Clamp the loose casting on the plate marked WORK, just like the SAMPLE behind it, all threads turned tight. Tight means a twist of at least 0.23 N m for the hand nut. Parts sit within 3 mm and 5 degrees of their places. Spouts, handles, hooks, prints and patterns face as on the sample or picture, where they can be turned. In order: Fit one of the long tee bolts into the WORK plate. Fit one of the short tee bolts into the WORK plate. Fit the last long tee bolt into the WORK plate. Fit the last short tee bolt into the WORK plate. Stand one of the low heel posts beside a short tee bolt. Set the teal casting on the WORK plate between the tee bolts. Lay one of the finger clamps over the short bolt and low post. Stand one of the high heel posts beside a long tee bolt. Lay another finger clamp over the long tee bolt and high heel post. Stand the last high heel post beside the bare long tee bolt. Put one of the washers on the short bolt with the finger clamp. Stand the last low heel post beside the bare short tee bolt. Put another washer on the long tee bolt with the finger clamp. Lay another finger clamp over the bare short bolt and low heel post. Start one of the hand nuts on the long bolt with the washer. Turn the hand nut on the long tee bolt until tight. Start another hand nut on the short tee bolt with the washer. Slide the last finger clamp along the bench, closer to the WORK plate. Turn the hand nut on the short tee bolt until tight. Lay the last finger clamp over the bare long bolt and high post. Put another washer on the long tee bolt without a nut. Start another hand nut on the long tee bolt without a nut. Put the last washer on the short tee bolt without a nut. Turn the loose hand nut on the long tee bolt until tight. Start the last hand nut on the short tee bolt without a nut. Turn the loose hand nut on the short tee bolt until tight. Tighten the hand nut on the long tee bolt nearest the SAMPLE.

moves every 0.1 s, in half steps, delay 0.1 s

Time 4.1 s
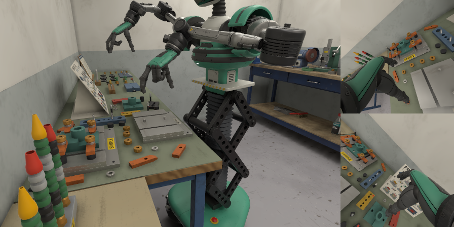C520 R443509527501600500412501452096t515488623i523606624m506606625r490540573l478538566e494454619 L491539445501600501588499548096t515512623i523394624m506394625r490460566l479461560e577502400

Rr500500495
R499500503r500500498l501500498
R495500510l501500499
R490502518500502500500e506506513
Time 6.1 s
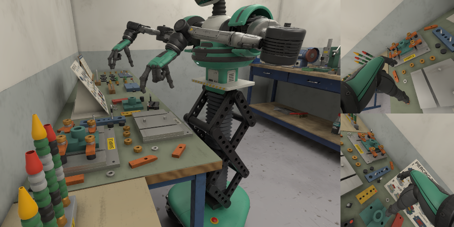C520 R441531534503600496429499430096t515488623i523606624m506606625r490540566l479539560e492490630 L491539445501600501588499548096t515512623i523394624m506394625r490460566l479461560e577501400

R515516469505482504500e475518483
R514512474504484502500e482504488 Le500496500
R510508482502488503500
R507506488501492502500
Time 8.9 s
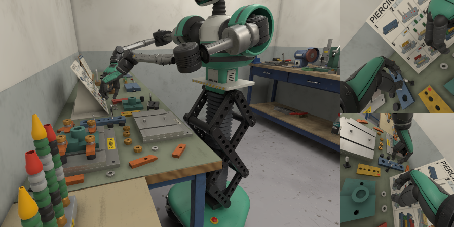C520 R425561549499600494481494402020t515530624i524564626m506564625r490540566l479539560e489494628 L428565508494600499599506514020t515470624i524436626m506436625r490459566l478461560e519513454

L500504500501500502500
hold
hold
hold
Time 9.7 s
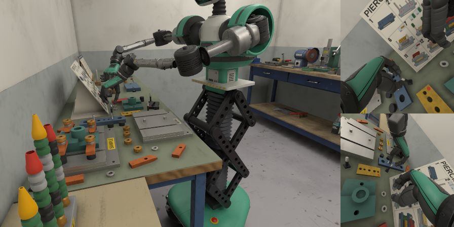C520 R425561549499600494481494402020t515530624i524564626m506564625r490540566l479539560e489494628 L428572508494600499599506514020t515470624i524436626m506436625r490459566l478461560e520517455

L500542500
L499538498
L501532497
L502526499t500497500i500504500m500503500
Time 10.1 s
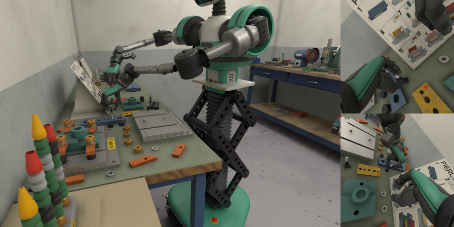C520 R425561549499600494481494402020t515530624i524564626m506564625r490540566l479539560e489494628 L428581508494600499599506514020t515470624i524436626m506436625r490459566l478461560e520520457

L500516500t500495500i500506500m500505500
L500510500m500505500
L501506502t500498499i500502499m500501499
Lt500496499i500503499m500502499r500500498l501499498
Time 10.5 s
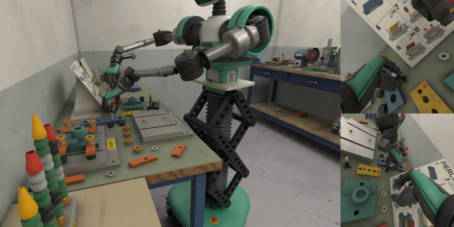C520 R425561549499600494481494402020t515530624i524564626m506564625r490540566l479539560e489494628 L428584508494600499599507514010t515466624i524442626m506440625r490459566l478461560e521521458

Lt500501500i500501500m500501500r500501500l501500500
Lt500497500i500503500m500502500r500500499l501500499
Lr500500498l500500498
Lr500500497
Lt500498499i500502499m500502499r500500497l500500498
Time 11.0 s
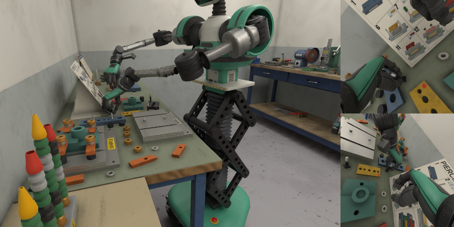C520 R425561549499600494481494402020t515530624i524564626m506564625r490540566l479539560e489494628 L428584508494600499599507514005t515463624i524444625m506442625r490460564l479461558e521521458

Lm500502500l500499498
Lr500499498
Lt500498500
hold
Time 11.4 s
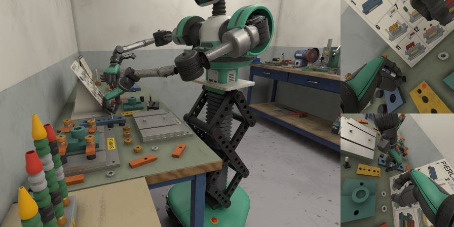C520 R425561549499600494481494402020t515530624i524564626m506564625r490540566l479539560e489494628 L428584508494600499599507514004t515463623i524445625m506443625r490459561l478460555e521521458

hold
L500486500
L502468499m500501499
L502446499m500502499
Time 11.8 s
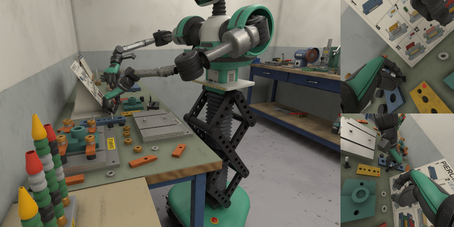C520 R425561549499600494481494402020t515530624i524564626m506564625r490540566l479539560e489494628 L428582508494600499599506514003t515463624i524445625m506443625r490459561l478460555e520520457

R502500496 L502430499500502500500e494468480
R505500478500508500500 L507418493500514500500e497462462
R510500453500516500500 L515414483500526500500t501497499
R515500424501524502500 L531426463500532500500
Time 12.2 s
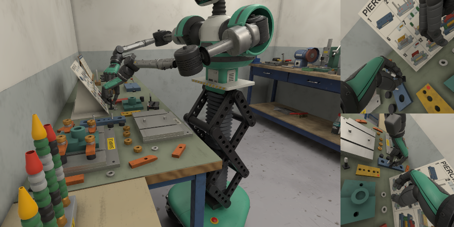C520 R426561546499600494477494403020t515530624i524564626m506564625r490540566l479539560e488495627 L430566507493600500599507507003t515463624i524445625m506444625r490459561l478460555e520513448

R516496404501530502500e470512476 L545442447500536500500
R519496397500534500500e464518466 L556466435501538497500
R519496397500534500500 L561484432501538497500i499502500
R520500399500534500500 L563494431500538500500t500498499r500500499
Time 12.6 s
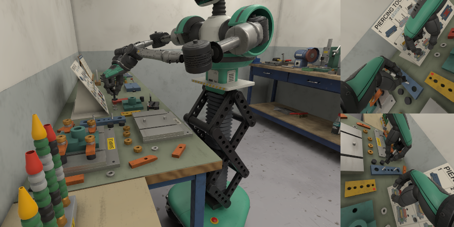C520 R429561526498600495456494410020t515530624i524564626m506564625r490540566l479539560e481500620 L440556496494600501598507481003t516462624i524445625m506444625r490459561l478460555e530510429

R516498404498534501500 L564502430500538500500
R513498420498528501500 L564502430502538499500e571488430
R510498441499520503500 L564500430501538497500
R506498465501512502500 L563500431499538498500
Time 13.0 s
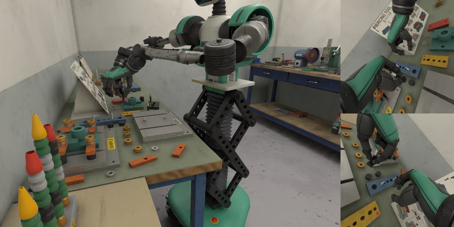C520 R433561506496600495438494422020t515530624i524564626m506564625r490540566l479539560e473506608 L453556481494600503589507454003t516463623i523445625m506444624r490459560l478460555e546509414

R504500481500506500500 L563500431500538500500
R502500492 L563500431502538499500
R501500497 L561502432501536497500
L550502444501530497500
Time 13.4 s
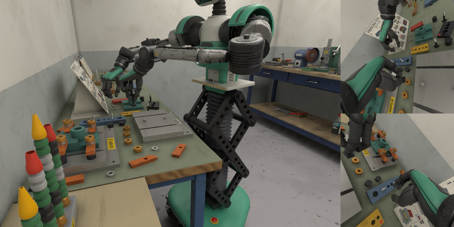C520 R433561502496600495435494424020t515530624i524564626m506564625r490540566l479539560e472507606 L467555467495600505573507432003t516463623i523445625m506444624r490459560l478460555e561508406

L538502459502522499500
L523502473500514500500
L514500484499506498500
L507500493
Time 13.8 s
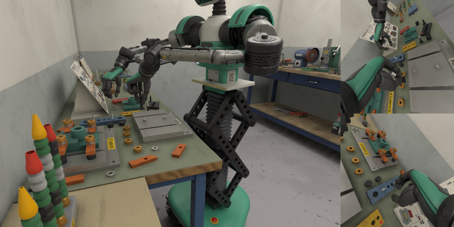C520 R433561502496600495435494424020t515530624i524564626m506564625r490540566l479539560e472507606 L474556459495600506562507422003t516463623i523445625m506444624r490459560l478460555e567508404

L504500495
hold
R502498499
hold
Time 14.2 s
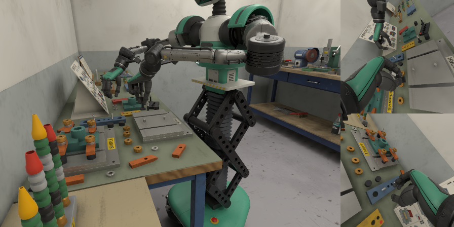C520 R433561502496600495435494424020t515530624i524564626m506564625r490540566l479539560e472507606 L475556458496600506562507422003t516463623i523445625m506444624r490459560l478460555e567508403

Lt499498500i500501500
B500501499
B500505489
Lt500497499m500502499 B499513473
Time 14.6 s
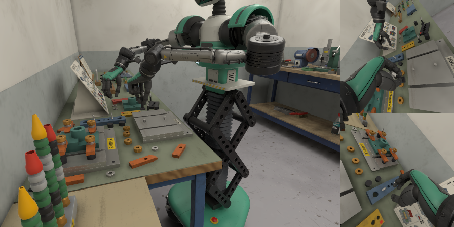C520 R433561503496600495435494425020t515530624i524564626m506564625r490540566l479539560e473508606 L475556458496600506562507422003t515463624i524445625m506444624r490459560l478460555e566508403

B499522456
B500528445
B500529441
B499526446
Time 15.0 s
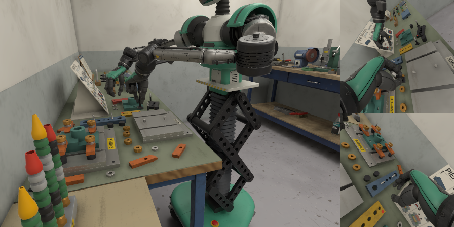C520 R437560512495600496425494434020t515530624i524564626m506564625r490540566l479539560e492507609 L471555462497600506550507414003t515463624i524445625m506444624r490459560l478460555e553508394

B499520459
B500511477
B500505488
B498508482
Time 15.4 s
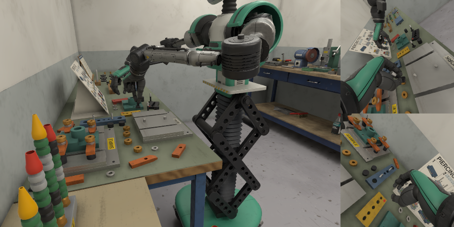C520 R440560518495600497418494442020t515530624i524564626m506564625r490540566l479539560e502507610 L469556465498600507541507409003t515463624i524445625m506444624r490459560l478460555e545508391

R499500503 B495516465
B493523450
B493527442
B493527442
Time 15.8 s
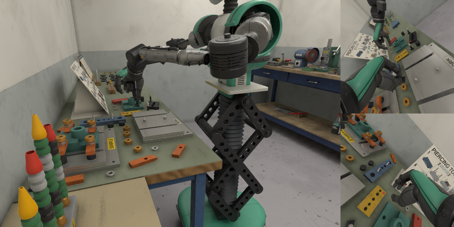C520 R444561527495600497413494451020t515530624i524564626m506564625r490540566l479539560e515507611 L468556471499600506532506406003t515463624i524445625m506444624r490459560l478460555e537508388

B494523450
B496516465
B498507482
B498504488
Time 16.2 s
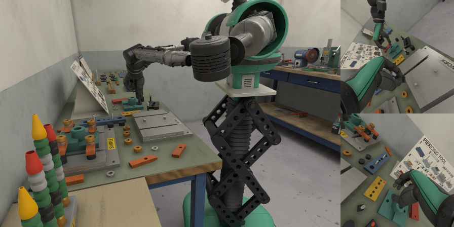C520 R454560535494600498407494464020t515530624i524564626m506564625r490540566l479539560e536507609 L469556476499600507518507402003t515463624i524445625m506444624r490459560l478460555e525508385

B494509477
B490517459
B487522446
B486525442
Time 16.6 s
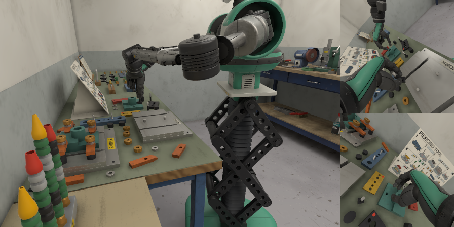C520 R461561543494600498404494473020t515530624i524564626m506564625r490540566l479539560e554507606 L471556483500600506508506401003t515463624i524445625m506444624r490459560l478460555e516508386

B487524444
B490519453
B494512469
B497505485
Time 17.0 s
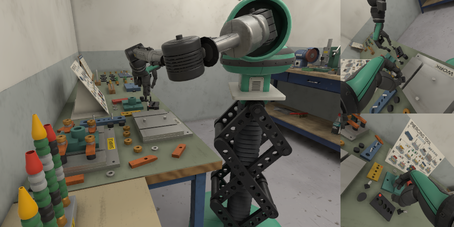C520 R476560550494600500401494488020t515530624i524564626m506564625r490540566l479539560e574507600 L476555489501600507493507401003t515463624i524445625m506444624r490459560l478460555e506508387

B496504486
B490510472
B484517455
B481521445
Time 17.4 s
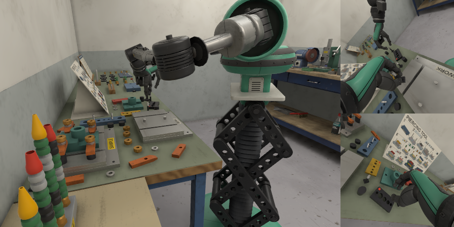C520 R480561554494600499400494494020t515530624i524564626m506564625r490540566l479539560e581508598 L477556493502600506488506401003t515463624i524445625m506444624r490459560l478460555e504508388

B481521443
B483519449
B487514463
B494507481
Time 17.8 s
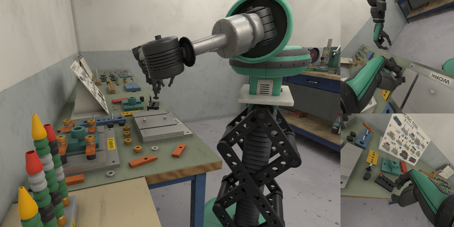C520 R502560558494600501401493511020t515530624i524564626m506564625r490540566l479539560e610507584 L488555499502600507470507405003t515463624i524445625m506444624r490459560l478460555e495508393

hold
hold
hold
hold
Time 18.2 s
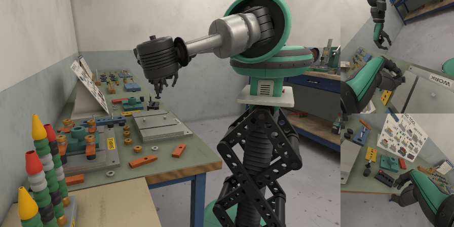C520 R503561560494600501401494513020t515530624i524564626m506564625r490540566l479539560e611508584 L489556501503600506469507405003t515463624i524445625m506444624r490459560l478460555e494508393

hold
R486496483500504500500 L516498480500508500500
R469498467500510500500 L532498461499516498500
R454498451500516500500 L547500441501526497500
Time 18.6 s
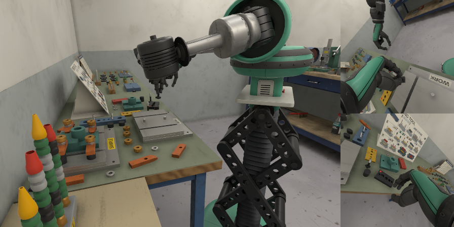C520 R501560557494600501401494515020t515530624i524564626m506564625r490540566l479539560e606509583 L491555497503600506465507407003t515463624i524445625m506444624r490459560l478460555e495508390

R444498439501520502500 L558500427501532497500
R439498432501522502500 L565500420500534496500
R439498432501522502500 L567502419497534495500
R440498434500520500500e410514456 L564514423497534495500
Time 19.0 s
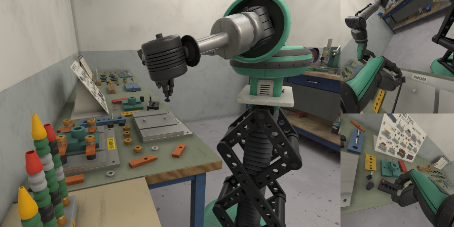C520 R491560546494600502404494528020t515530624i524564626m506564625r490540566l479539560e593514579 L502556484506600506447508415003t515463624i524445625m506444624r490459560l478460555e499507380

R442502435500520500500e411510450 L559530429498534497500t501497499i500502499
R440510436503520501500e415512443 L544558446498536497500
R445522440503520501500e425516439 L528580465497534495500
R462530460501516502500 L514574484497526495500
